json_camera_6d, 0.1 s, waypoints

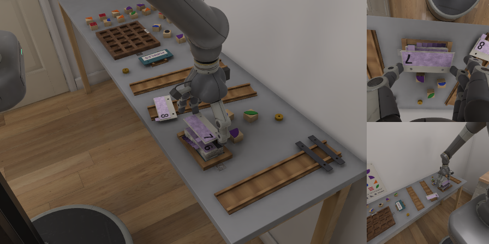R 66 0 966, 6 74 67, -48 -57 67, 114, tips 0 -72 176, 30 94 176, 0 65 178, -30 102 174. Camera 723, -7 -75 -66
{"arm": {"position": [0.066, 0.000, 0.966], "rotation": [-0.874, 0.363, -0.323, -0.482, -0.565, 0.669], "gripper": 0.114, "thumb": [0.000, -0.072, 0.176], "index": [0.030, 0.094, 0.176], "middle": [0.000, 0.065, 0.178], "ring": [-0.030, 0.102, 0.174]}}

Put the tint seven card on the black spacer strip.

{"arm": {"position": [0.068, 0.002, 0.966], "rotation": [-0.875, 0.363, -0.322, -0.481, -0.562, 0.673], "gripper": 0.100, "thumb": [0.000, -0.053, 0.177], "index": [0.030, 0.095, 0.176], "middle": [0.000, 0.036, 0.177], "ring": [-0.030, 0.108, 0.170]}}
